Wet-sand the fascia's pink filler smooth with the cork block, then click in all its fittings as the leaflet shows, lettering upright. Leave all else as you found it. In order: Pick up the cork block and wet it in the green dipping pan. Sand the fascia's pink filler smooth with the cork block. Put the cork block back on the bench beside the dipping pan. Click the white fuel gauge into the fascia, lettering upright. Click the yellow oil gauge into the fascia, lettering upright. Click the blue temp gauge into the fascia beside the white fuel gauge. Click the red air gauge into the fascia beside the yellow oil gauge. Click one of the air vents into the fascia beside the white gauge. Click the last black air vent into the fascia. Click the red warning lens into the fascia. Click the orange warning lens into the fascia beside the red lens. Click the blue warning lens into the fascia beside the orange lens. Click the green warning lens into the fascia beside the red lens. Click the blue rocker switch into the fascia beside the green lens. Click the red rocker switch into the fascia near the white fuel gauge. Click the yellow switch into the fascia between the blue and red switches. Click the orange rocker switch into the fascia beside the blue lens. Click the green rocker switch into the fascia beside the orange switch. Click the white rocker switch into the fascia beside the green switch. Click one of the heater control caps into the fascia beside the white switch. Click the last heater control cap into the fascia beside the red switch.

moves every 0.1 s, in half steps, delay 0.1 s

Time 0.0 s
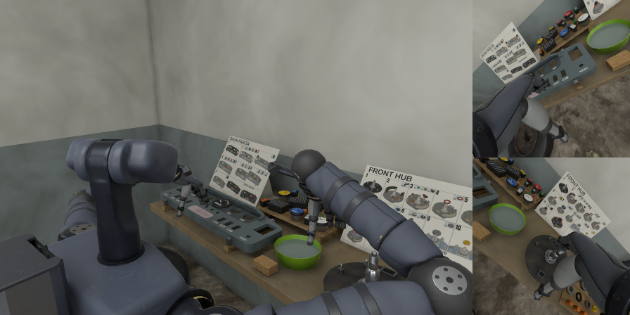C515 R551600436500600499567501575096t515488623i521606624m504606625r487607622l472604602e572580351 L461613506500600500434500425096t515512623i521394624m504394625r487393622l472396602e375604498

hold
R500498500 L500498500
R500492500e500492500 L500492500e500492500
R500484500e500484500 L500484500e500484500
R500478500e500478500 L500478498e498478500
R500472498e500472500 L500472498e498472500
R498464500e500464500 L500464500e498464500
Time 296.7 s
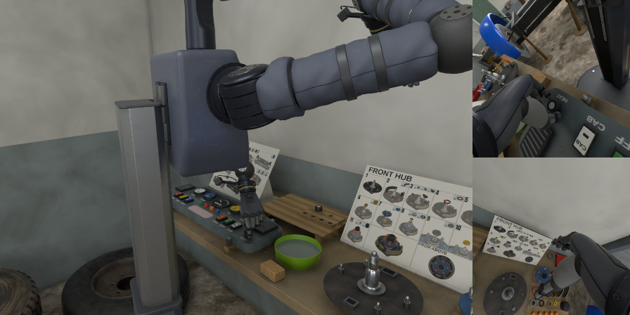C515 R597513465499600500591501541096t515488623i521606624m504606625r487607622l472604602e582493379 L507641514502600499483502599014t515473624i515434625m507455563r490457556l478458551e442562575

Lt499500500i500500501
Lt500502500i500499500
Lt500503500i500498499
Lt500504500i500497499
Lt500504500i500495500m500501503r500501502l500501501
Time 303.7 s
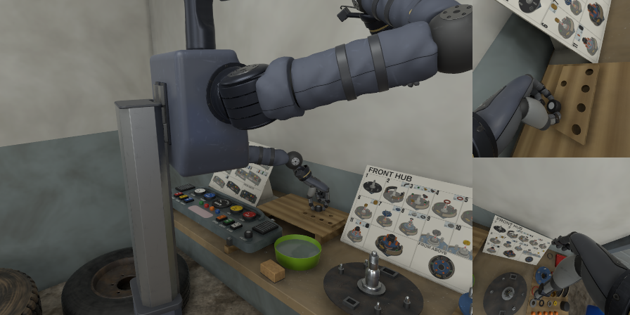C515 R597513465499600500591501541096t515488623i521606624m504606625r487607622l472604602e582493379 L580641564500600500401500510014t515474624i515434625m506456573r490460565l479461558e479575563

Li502516495m500500497r500500497l501500497
Lt501484496i502517495m500500497r500500497l500500498
Lm500500497l500500498
Lm500500497r500500497l500500498
hold
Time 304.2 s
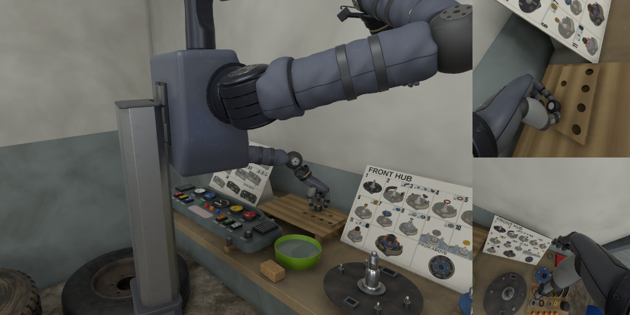C515 R597513465499600500591501541096t515488623i521606624m504606625r487607622l472604602e582493379 L580641564500600500401500510013t515474624i515434625m506456568r491460560l479460555e479575563

L500494500i503516495m500500497r500499497l500499498
L500474500
L496452502m500500497l500499498
L478440506500498500500m500500497r499499498
L453440514500496500500
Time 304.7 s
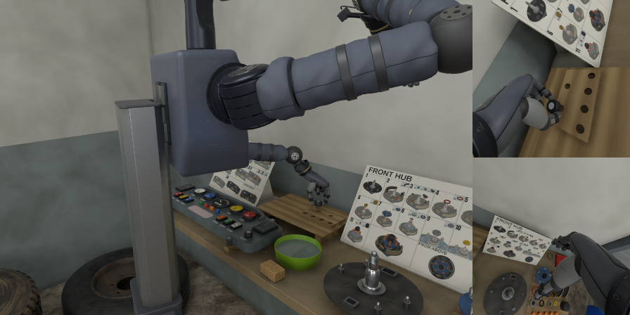C515 R597513465499600500591501541096t515488623i521606624m504606625r487607622l472604602e582493379 L578632565500600500400500509013t515474624i516434625m506456564r490459557l478459552e476573567

L420462527500492500500
L393488537500490500500m500499499r500498499l500499499
L381500540500490500500
L381500540498490500500
L381502540498488500500
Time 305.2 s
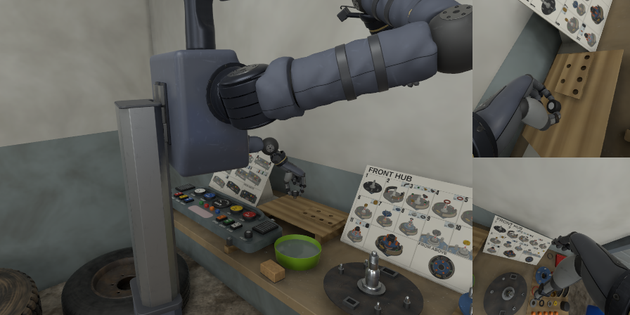C515 R596513465499600500591501541096t515488623i521606624m504606625r487607622l472604602e582493379 L551628574500600501400500501014t515474624i516434625m506455562r490457556l478458551e448564575

L383502540500488500500e404420526
L383502538500490500500
L383500538500490502500
L397500535500490502500
L412500531500492500500
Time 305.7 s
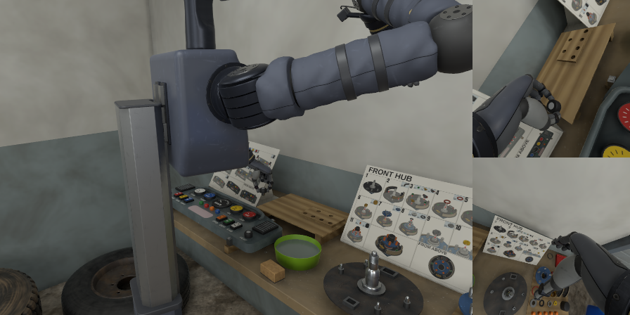C515 R597513465499600500591501541096t515488623i521606624m504606625r487607622l472604602e582493379 L520628585501600501400501490014t515474624i516434625m506455562r490457556l478458551e427539582

L424502526498494500500
L443502519498494502500
L459500513500496502500
L467500509
L467500509500498500500
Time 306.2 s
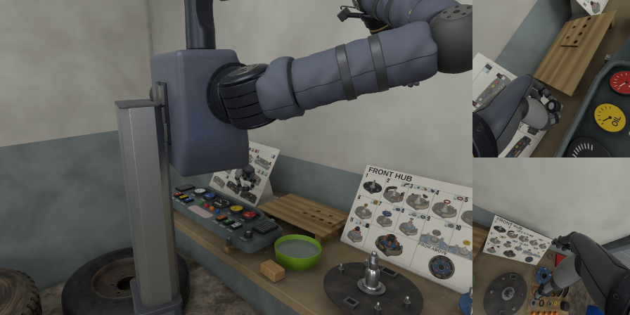C515 R597513465499600500591501541096t515488623i521606624m504606625r487607622l472604602e582493379 L505628590501600500401501486014t515474624i516434625m506455562r490457556l478458551e425524584

L467502509500496500500
L467502511500496502500e473500486
L467500513t503484495e462512477
L459500513500496500500e447526462
L451500516500494500500e438532451
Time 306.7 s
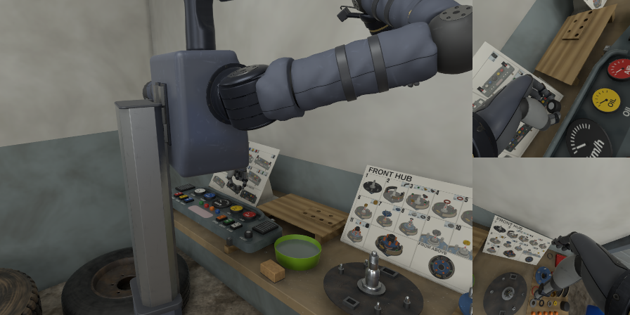C515 R597513465499600499591501541096t515488623i521606624m504606625r487607622l472604602e581493379 L496628594500600500402500483014t516473624i516434625m506455562r490457556l478458551e416525579

L445500517e439532447
L443500517500496500500e445530446
L432500524500494500500e440538431
L409500534500492500500t500484496e434562401
L389500537500490500500e440582379
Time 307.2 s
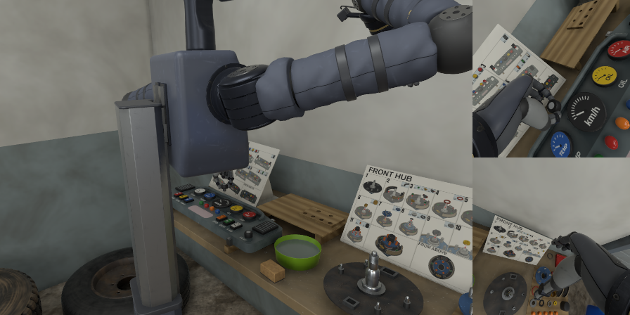C515 R597513465499600500591501541096t515488623i521606624m504606625r487607622l472604602e581493379 L478628601500600500403500477014t517473624i516434625m506455562r490457556l478458551e399536560

L381500538502490500500e462586383
L381500538502490502500e488582403
L381502540500490502500e506574425
L383504540498490502500e508546457
L383502542498490502500
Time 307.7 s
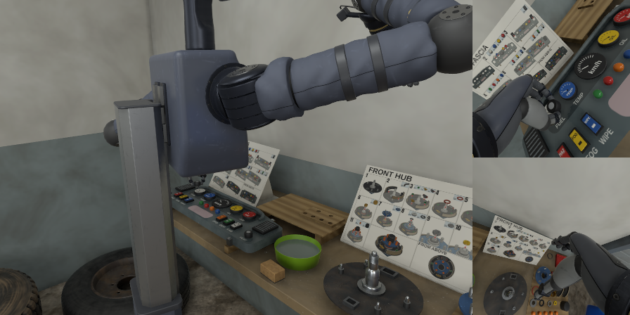C515 R597513465499600500591501541096t515488623i521606624m504606625r487607622l472604602e582493379 L445628611501600500406501467014t516474624i516434625m506455562r490457556l478458551e395556537

L383500542500490502500
L389500539502490502500
L406510532500490502500
L434526524
L461536515500496500500
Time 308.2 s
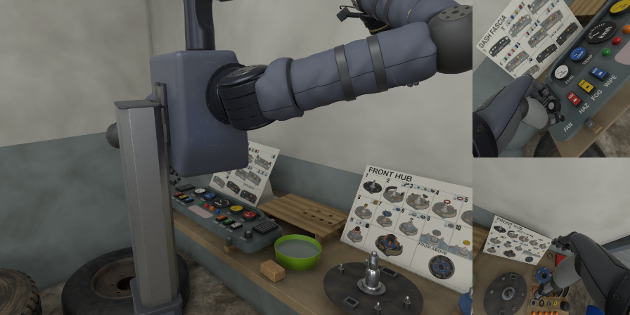C515 R596513465499600500591501541096t515488623i521606624m504606625r487607622l472604602e582493379 L419631621501600500409501459014t516474624i516434625m506455562r490457556l478458551e397557541

L485534507
L498524500
L502510500
L500502498500500502500
hold
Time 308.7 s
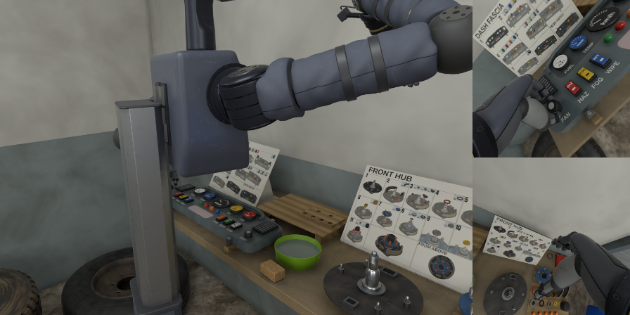C515 R597513465499600500591501541096t515488623i521606624m504606625r487607622l472604602e581493379 L417636622501600500409501459014t516474624i516434625m506455562r490457556l478458551e399560543

hold
L500504500504500502500
L502508502506500503500
L500506500
L500504500
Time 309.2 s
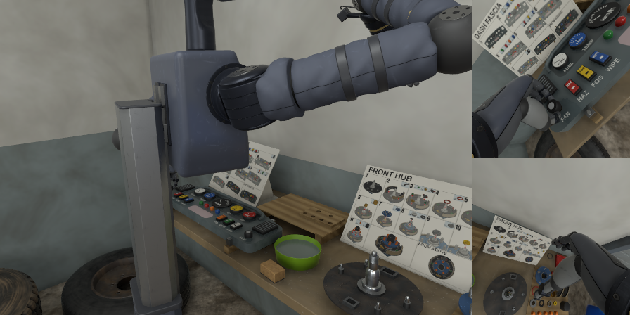C515 R597513465499600499591501541096t515488623i521606624m504606625r487607622l472604602e581493379 L417637622499600503409500459014t516474624i516434625m506455562r490457556l478458551e399560541

L500506500
L502508500
L500510500
L500512500
L500512500
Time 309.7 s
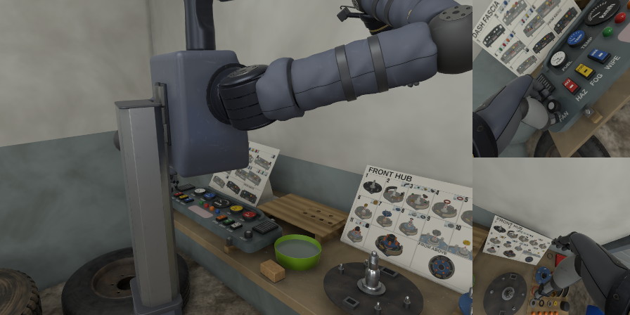C515 R597513465499600500591501541096t515488623i521606624m504606625r487607622l472604602e581493379 L417640622499600503409500459014t516474624i516434625m506455562r490457556l478458551e401562542

L500510500
hold
hold
hold
Lt501492498i501508498
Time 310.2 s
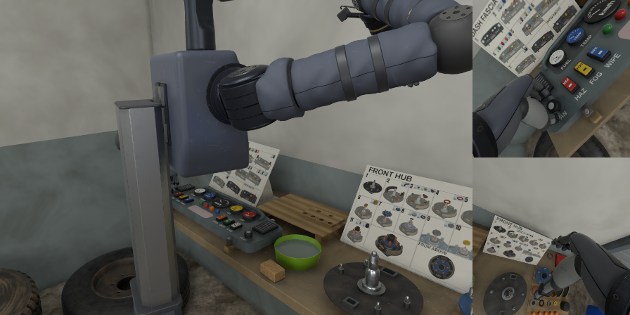C515 R597513465499600500591501541096t515488623i521606624m504606625r487607622l472604602e581493379 L417641622499600503409500459014t516474624i516434625m506455562r490457556l478458551e401562542

Lt500501500i500501500
Lt500502500i500499500
Lt500502500i500497500
Lt500503500i500496500
Lt500503500
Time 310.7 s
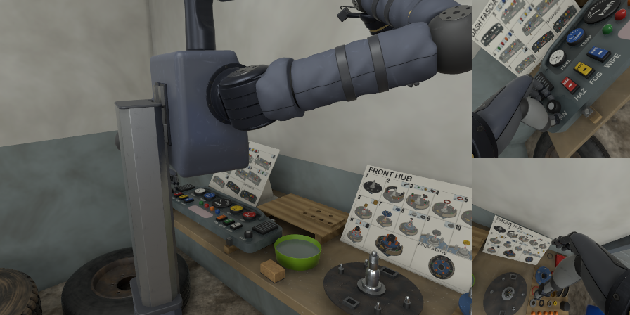C515 R597513465499600500591501541096t515488623i521606624m504606625r487607622l472604602e581493379 L417641622499600503409500459018t515477624i516431625m506455562r490457556l478458551e401562542

Lt500502500i500497500
Li500497500
hold
hold
L500486500
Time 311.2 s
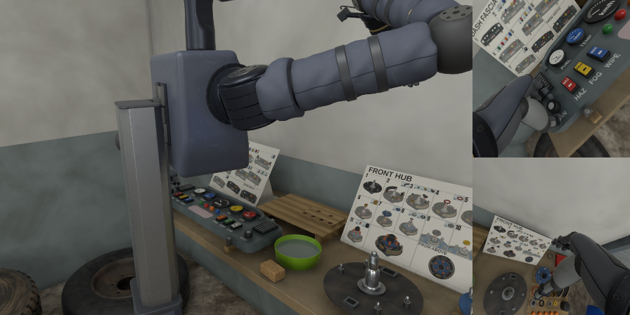C515 R597513465499600500591501541096t515488623i521606624m504606625r487607622l472604602e581493379 L417641622499600503409500459022t515478624i516428625m506455562r490457556l478458551e401562542

L500460500
L500454500m500501505r500501502l500501501e477472490
L498476500t500501500m500502507r500502506l501502505
L498496500498500498500t500496500i500504500m500501511r500503510l501503509
hold
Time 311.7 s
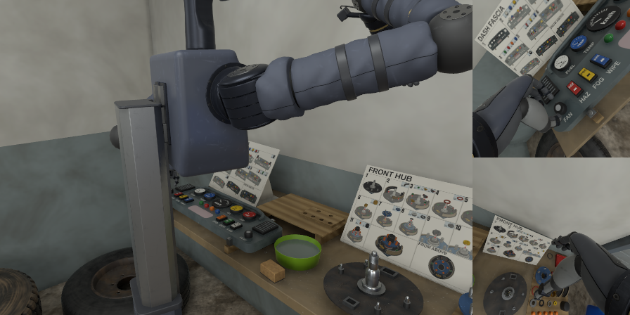C515 R597513465499600500591501541096t515488623i521606624m504606625r487607622l472604602e582493379 L417634622499600503409500458020t515478624i516428625m506457570r490459562l479461556e398558541

L500504502498500498500i500504500l500500504
L498504502496500498500t499497500i499504500
Li499504500
L500502498t500497500i500505500
L500504498t500497500i500505500
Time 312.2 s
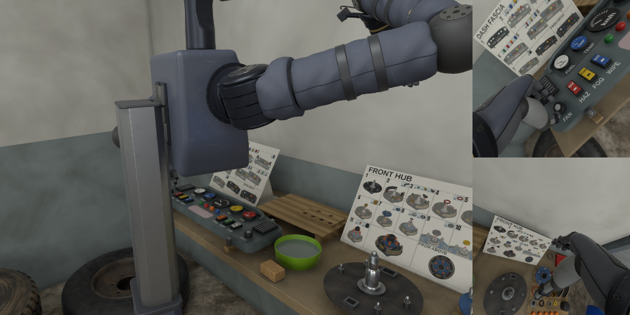C515 R597513465499600500591501541096t515488623i521606624m504606625r487607622l472604602e582493379 L417635622500600500409500459012t515473624i515435625m506457574r490460566l479461560e399558543

L500508500t500497500i500505500
L500514500t500497500i500505500
L500518500t500497500i501505500
L500518500t500497500i501505500
L498518498t500497501i500499500
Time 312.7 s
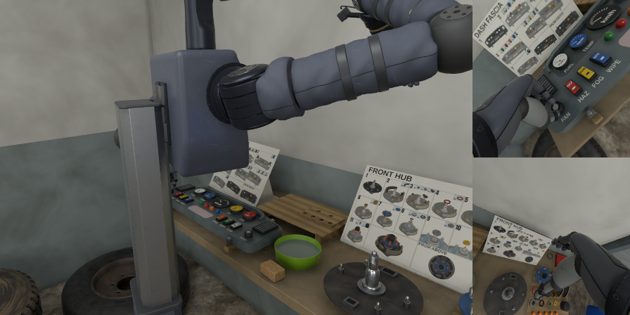C515 R597513465499600500591501541096t515488623i521606624m504606625r487607622l472604602e582493379 L418637623501600501409501459005t515469624i516442626m506457574r490460566l479461560e401560544

L496520496t500496500i500499500
L494522497t500494500
L496522498t501492498i501506498
Lt501492498i501507498m500500498r500499499l500500499
Lr500499498l500500498
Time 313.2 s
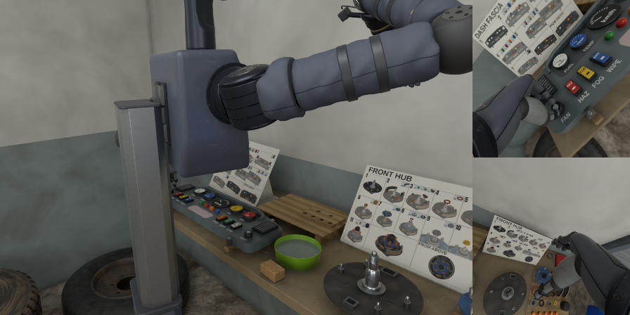C515 R597513464499600500591501541096t515488623i521606624m504606625r487607622l472604602e582493379 L418637623501600501409501459003t515467625i516442625m506456574r490460566l478461560e401560544

Lm500500497
Lr500500498l501500498
L496508496
L496484498
L489458491500494500500t501498499i501503499
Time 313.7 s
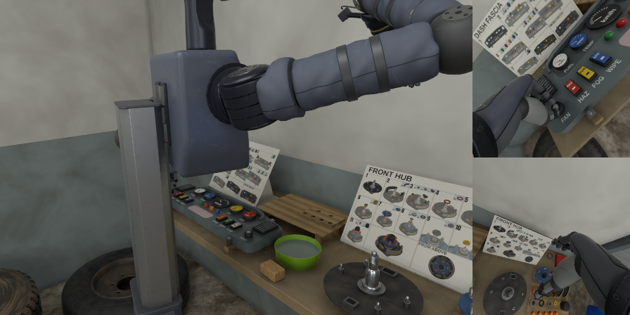C515 R597513465499600500591501541096t515488623i521606624m504606625r487607622l472604602e581493379 L417636623500600500409500459000t515463624i516445624m507456571r490460563l479461557e400559543

L474436476502484498500t500517503i499482504m500500501r500500501l500500501
L454434454502472498500t499537502i497461503m500500502r500500502l500500502e467496416
L437442441500460500500t500539500i499459500m500500502e485522397
L424454434498454500500t500527498m500500502r500500502l500500502e501534394
L420460434498454500500e512536401
